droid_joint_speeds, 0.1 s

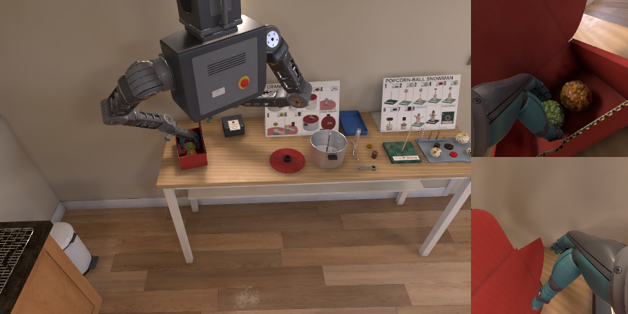R joints -18 31 -26 107 11 -21 68, 408 -122 168, 18 68 -71, 97 -26 -1, 96, tips 15 -12 123, 21 106 124, 4 106 125, -13 107 122. L joints 49 23 -108 71 108 -27 -88, 359 24 39, 9 -4 -99, 35 94 0, 67, tips 15 -5 125, 21 -87 125, 4 -88 125, -12 -88 122. Torso joints 753. Base. Camera -943 488 1221, 63 -36 -69, -54 -84 -6

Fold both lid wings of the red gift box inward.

[-0.01, 0.00, 0.00, 0.00, 0.00, 0.00, 0.00, 0.00, 0.000, 0.000, 0.000, 0.000, 0.000, 0.000, 0.000, 0.000, 0.000, 0.000, 0.000, 0.000, -0.07, -0.04, 0.04, -0.09, 0.02, -0.01, -0.08, 0.30, 0.000, 0.000, 0.000, 0.000, 0.000, 0.000, 0.000, 0.000, 0.000, 0.000, 0.000, 0.000, 0.001, 0.000, 0.000, 0.00]
